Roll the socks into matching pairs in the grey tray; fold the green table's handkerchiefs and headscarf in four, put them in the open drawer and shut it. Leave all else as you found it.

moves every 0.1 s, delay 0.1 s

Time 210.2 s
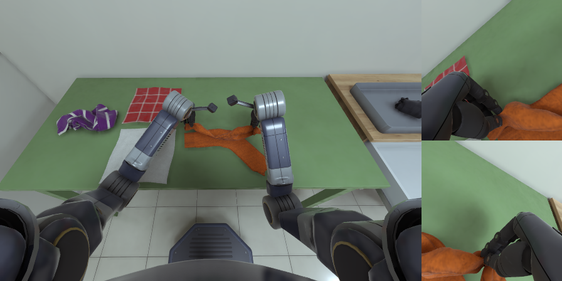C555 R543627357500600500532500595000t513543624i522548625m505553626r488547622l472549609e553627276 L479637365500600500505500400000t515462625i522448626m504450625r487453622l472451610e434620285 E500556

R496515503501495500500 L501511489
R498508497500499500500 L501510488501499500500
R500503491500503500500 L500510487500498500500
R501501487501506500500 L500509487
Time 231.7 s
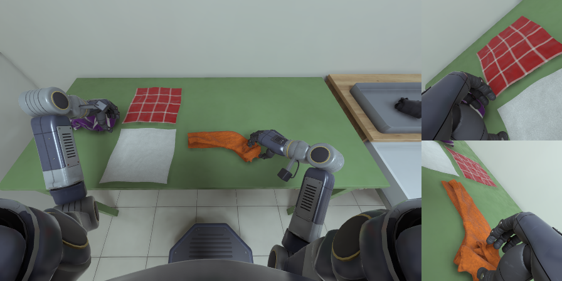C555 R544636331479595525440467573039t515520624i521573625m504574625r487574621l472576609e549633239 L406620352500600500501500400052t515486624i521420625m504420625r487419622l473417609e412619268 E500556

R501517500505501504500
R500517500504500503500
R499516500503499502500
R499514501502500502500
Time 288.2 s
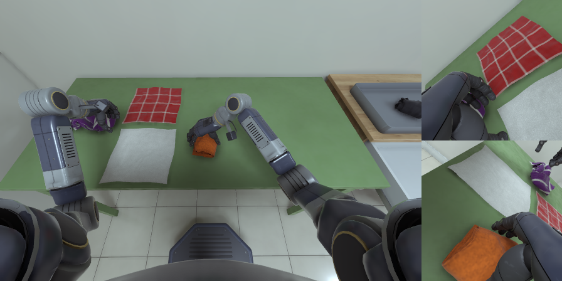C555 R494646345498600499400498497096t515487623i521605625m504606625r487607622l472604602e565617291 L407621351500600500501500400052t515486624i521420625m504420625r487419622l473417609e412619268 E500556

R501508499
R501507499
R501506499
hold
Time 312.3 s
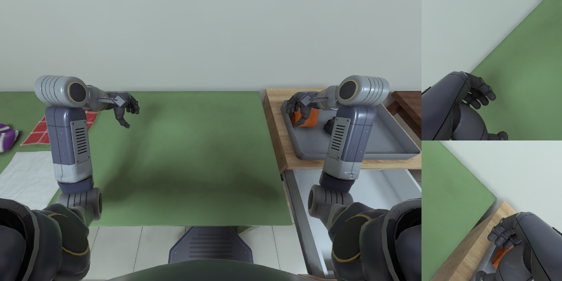C555 R575613353500600500482500598051t515515624i521580625m504580625r488581622l472583609e583619278 L430611350500600500483500401052t515486624i521420625m504420625r487419622l473417609e413617274 E500556

R483499492500497501500 L511495498
hold
R500499499
hold
hold
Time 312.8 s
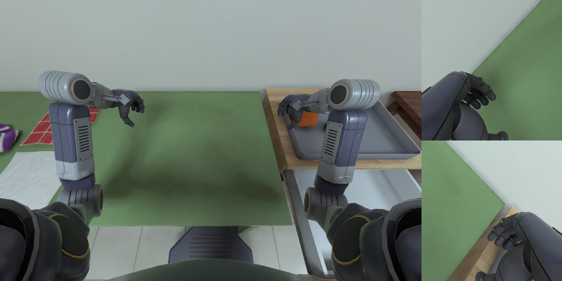C555 R568613350500600500478500598051t515514624i521580625m504580625r488581622l472583609e580621277 L433609349500600500480500402052t515486624i521420625m504420625r487419622l473417609e413616277 E500556

hold
hold
L499500499
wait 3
B500502500
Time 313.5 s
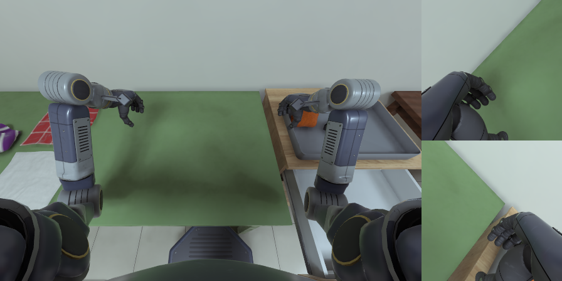C555 R568613350500600500478500598051t515514624i521580625m504580625r488581622l472583609e580621277 L433609349500600500480500402052t515486624i521420625m504420625r487419622l473417609e413616276 E500556

B499506500
B499512500
B498518500
B498525499
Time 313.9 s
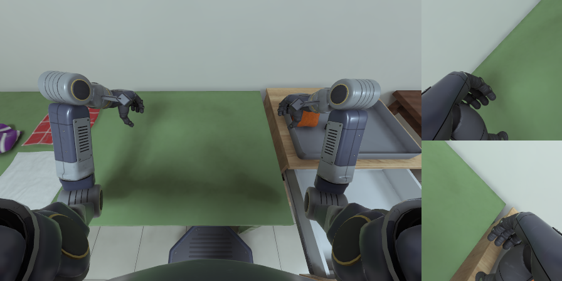C555 R568613350499600500478500598051t515514624i521580625m504580625r488581622l472583609e579621277 L433609349499600500480500402052t515486624i521420625m504420625r487419622l473417609e412616276 E500556

B497531499
B497536500
B496541500
B496547499
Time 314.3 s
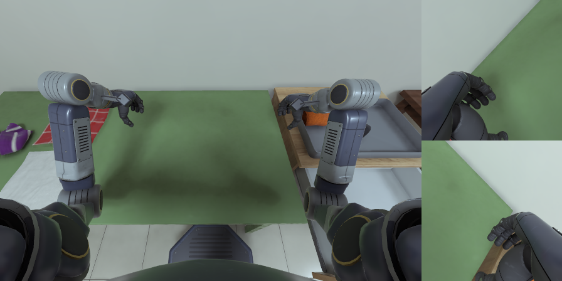C555 R568613350500600500478500598051t515514624i521580625m504580625r488581622l472583609e580621277 L433609349499600500480500402052t515486624i521420625m504420625r487419622l473417609e413616276 E500556

B495551499
B495555500
B494559500
B494562499
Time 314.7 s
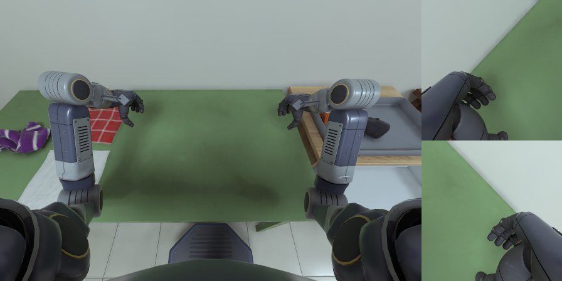C555 R568613350500600500478500598051t515514624i521580625m504580625r488581622l472583609e580621277 L433609349499600500480500402052t515486624i521420625m504420625r487419622l473417609e413616276 E500556

B494564499
B494567499
B494569499
B493570499
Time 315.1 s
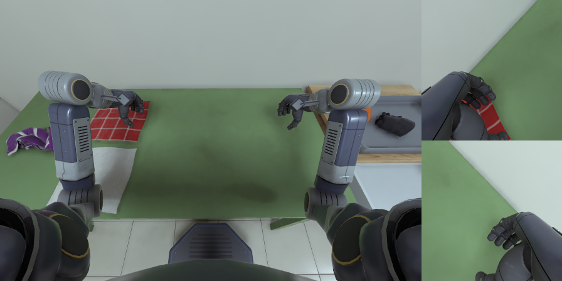C555 R568613350500600500478500598051t515514624i521580625m504580625r488581622l472583609e580621278 L433609349500600500480500402052t515486624i521420625m504420625r487419622l473417609e413616277 E500556

B493570499
L500499498 B493570499
B494570499
B494569499
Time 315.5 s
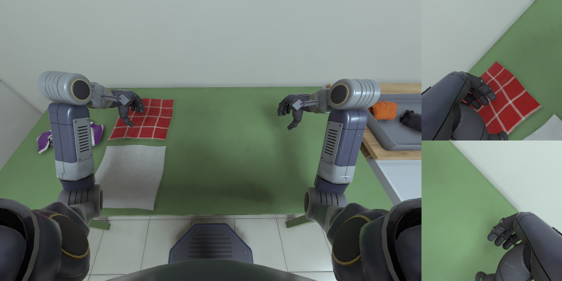C555 R568613350500600500478500598051t515514624i521580625m504580625r488581622l472583609e581621278 L433609349500600500480500402052t515486624i521420625m504420625r487419622l473417609e414616277 E500556

B494567499
B494564500
B494561500
B494558499
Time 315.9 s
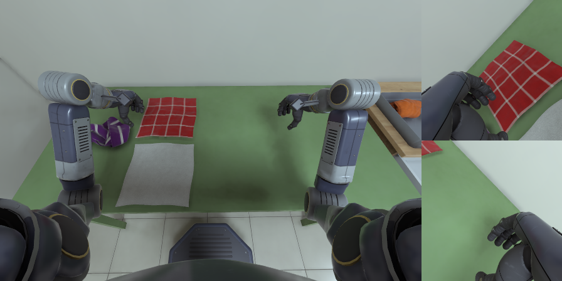C555 R568613350500600500478500598051t515514624i521580625m504580625r488581622l472583609e581621277 L433609349500600500480500402052t515486624i521420625m504420625r487419622l473417609e414616276 E500556

B495555499
B496551499
B496546500
B496541500
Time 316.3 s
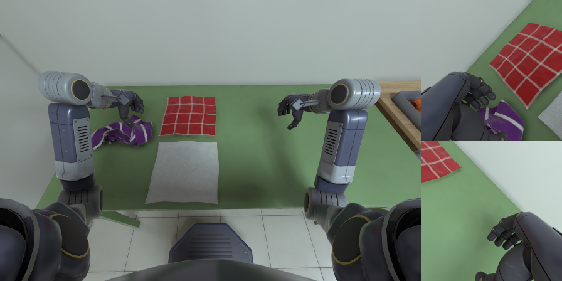C555 R568613350500600500478500598051t515514624i521580625m504580625r488581622l472583609e581621278 L433609349500600500480500402052t515486624i521420625m504420625r487419622l473417609e414616277 E500556

B496535500
B497529499
B498524499
B498518500
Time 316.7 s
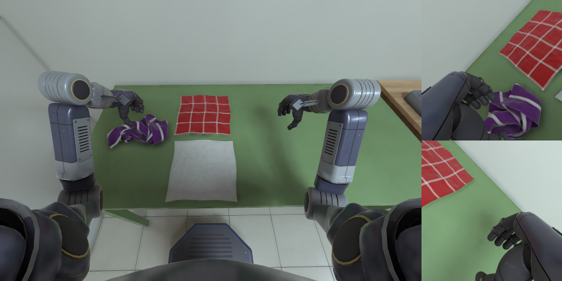C555 R569613350500600500478500598051t515514624i521580625m504580625r488581622l472583609e581621278 L433609349500600500480500402052t515486624i521420625m504420625r487419622l473417609e414616277 E500556

B499512500
B500506500
hold
hold
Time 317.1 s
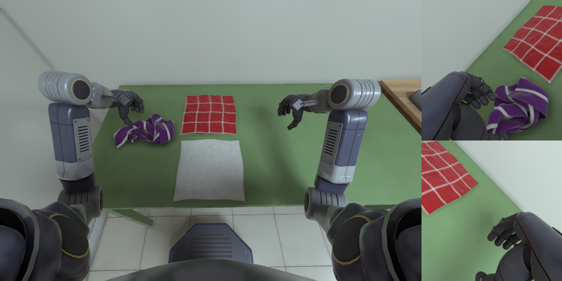C555 R569613350500600500478500598051t515514624i521580625m504580625r488581622l472583609e581621278 L433609349500600500480500402052t515486624i521420625m504420625r487419622l473417609e414616277 E500556

hold
hold
hold
R489499509 L510500509
